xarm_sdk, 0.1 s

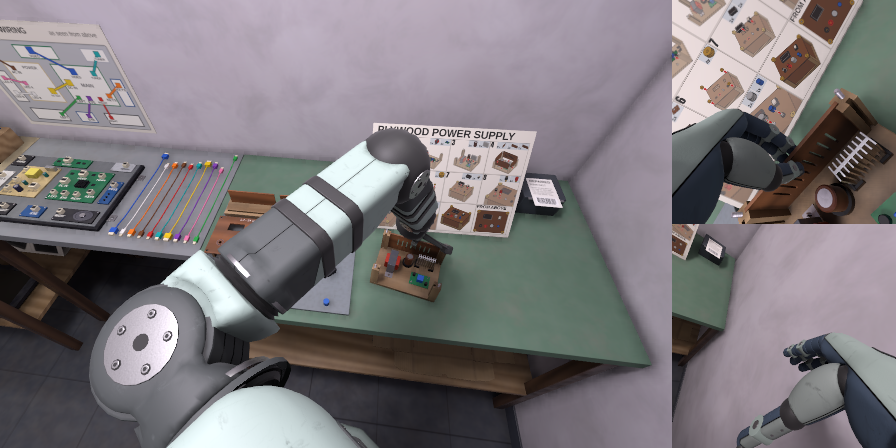R 332 -454 549, 0 0 -100, 100 0 0, 81, tips 13 -10 103, 18 89 104, 3 90 105, -11 90 102. L 606 231 68, -2 -3 -100, -94 -35 3, 0, tips 12 -32 104, 19 -46 105, 5 -45 104, -8 -36 47. Base. Head 43 52. Camera 109 51 765, 45 42 -79, 69 -73 0
right.set_servo_cartesian([332.0, -453.8, 549.2, -179.9, -0.1, 90.0])
right.set_gripper_position(850)
right.move_thumb(12.5, -10.3, 103.3)
right.move_index(17.8, 89.0, 104.3)
right.move_middle(3.3, 89.6, 105.3)
right.move_ring(-10.5, 89.9, 102.2)
left.set_servo_cartesian([606.0, 231.3, 68.2, 178.2, -1.2, -69.7])
left.set_gripper_position(1)
left.move_thumb(11.6, -32.4, 104.4)
left.move_index(19.2, -45.6, 104.8)
left.move_middle(4.8, -44.5, 104.4)
left.move_ring(-8.3, -35.7, 46.9)
base.move(0.0, 0.0, 0.0)
head.move(43.3, 51.9)

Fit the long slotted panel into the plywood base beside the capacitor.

right.set_servo_cartesian([331.9, -453.9, 549.2, -179.9, -0.1, 90.0])
left.set_servo_cartesian([606.6, 231.5, 65.5, 178.2, -1.3, -69.7])
left.set_gripper_position(3)
left.move_thumb(11.2, -40.3, 101.7)
left.move_index(18.9, -41.6, 103.2)
left.move_middle(4.9, -40.6, 102.7)
left.move_ring(-8.2, -35.3, 47.2)
base.move(0.0, -0.1, 0.0)
